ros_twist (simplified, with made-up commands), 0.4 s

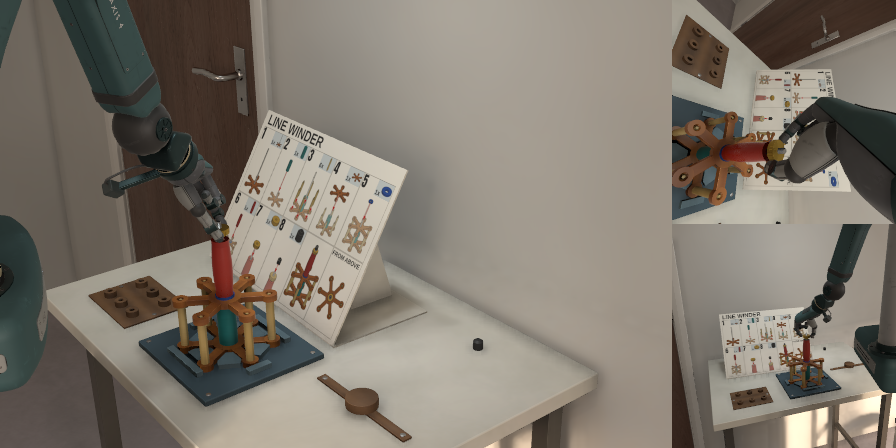R 408 318 977, 38 -12 -92, 33 94 1, 19, tips 15 23 125, 15 70 125, 7 44 66. Camera 184 -971 1538, 28 87 -40, 95 -31 -3

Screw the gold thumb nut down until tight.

twist: {linear: {x: -0.009, y: -0.002, z: -0.003}, angular: {x: -0.17, y: -1.04, z: 0.72}}
gripper: {position: 0.019}
thumb: {thumb_x: 0.002, thumb_y: -0.002, thumb_z: 0.000}
index: {index_x: 0.000, index_y: 0.001, index_z: 0.003}
middle: {middle_x: -0.002, middle_y: 0.001, middle_z: 0.011}
